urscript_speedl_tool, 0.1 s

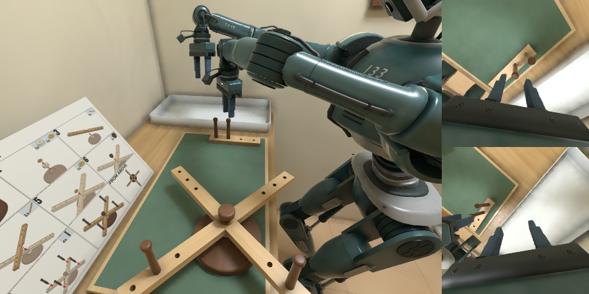R -80 244 860, -3 98 -20, -68 13 72, 54. L 21 328 696, 0 100 0, -38 0 92, 38. Base. Camera 474, -1 57 82, 100 2 0

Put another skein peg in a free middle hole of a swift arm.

speedl(in_tool([0.000, 0.000, 0.000, 0.00, 0.00, 0.00]), a=5) # right
rq_move(130) # right
speedl(in_tool([0.014, -0.004, 0.080, 0.03, -0.08, 0.00]), a=5) # left
rq_move(176) # left
set_base([0.000, 0.000, 0.00])
